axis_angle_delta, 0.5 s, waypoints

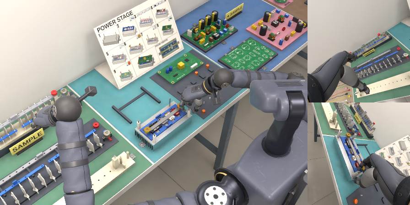R 490 -122 79, 4 3 -100, 74 68 5, 12, tips 15 27 124, 15 66 125, 6 43 69, -10 40 61, -22 40 55. L 540 420 353, 0 0 -100, -99 -17 0, 96, tips 15 12 123, 21 -106 124, 4 -106 125, -13 -107 122, -28 -104 102. Base. Camera -208 688 1333, 49 -44 -75, -65 -76 1

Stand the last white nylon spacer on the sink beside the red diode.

right position: 0.1 -0.4 3.2; thumb: 0.0 -0.1 0.0; index: 0.0 0.1 0.0; middle: 0.0 0.1 0.6; ring: 0.0 0.0 0.4; little: 0.1 0.0 0.3
left position: 0.0 0.0 0.0
base: 0.0 0.0 0.0
